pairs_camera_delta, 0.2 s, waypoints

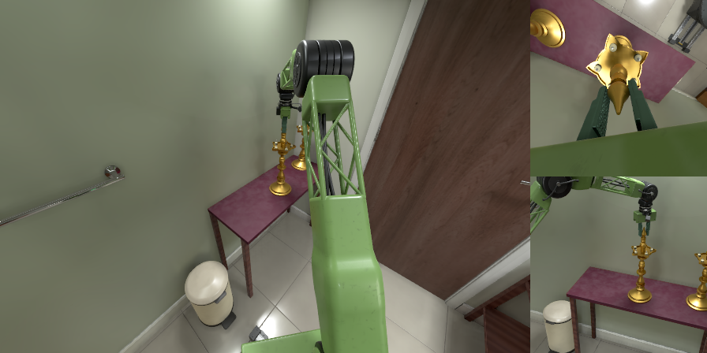R 103 -250 1029, 0 81 58, -3 58 -81, 31. Base. Head -9 35. Camera 1504, 0 -81 -58

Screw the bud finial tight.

position x=+0 y=+0 z=+0 rotation rx=+0.0 ry=+2.4 rz=+1.7 grip=-31 | base forward=+0 left=+0 turn_left=+0.0 | head pan=+0.1 tilt=+0.0
